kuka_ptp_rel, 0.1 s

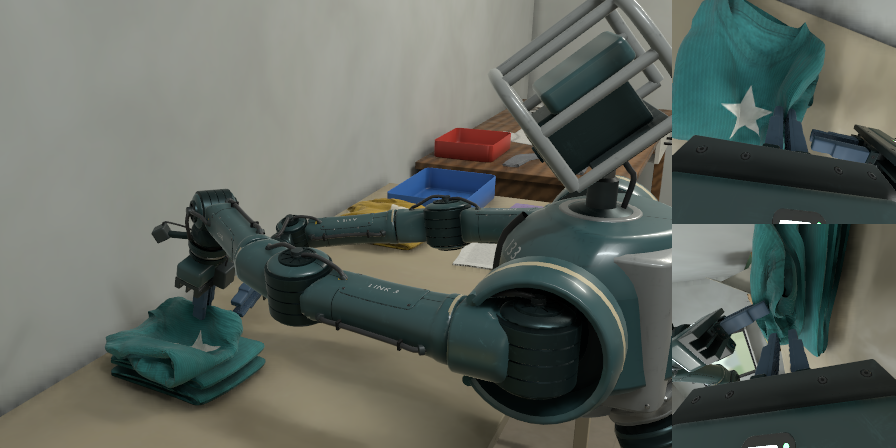R joints 78 23 -85 37 -26 73 -9, 632 -84 94, 1 94 -35, 10 -35 -93, 14. L joints 90 -3 -81 36 81 -75 38, 664 -16 105, 29 -19 -94, -4 -98 18, 5. Torso joints 280. Base. Camera -121 1066 676, 42 -86 -30, -90 -44 0

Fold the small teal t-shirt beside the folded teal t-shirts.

R: PTP_REL {A1 1.18, A2 1.59, A3 -0.74, A4 1.68, A5 -1.13, A6 -0.23, A7 1.20}
L: PTP_REL {A1 -0.16, A2 0.20, A3 0.11, A4 0.77, A5 -0.22, A6 0.66, A7 0.07}
L: GRIP(2.5)
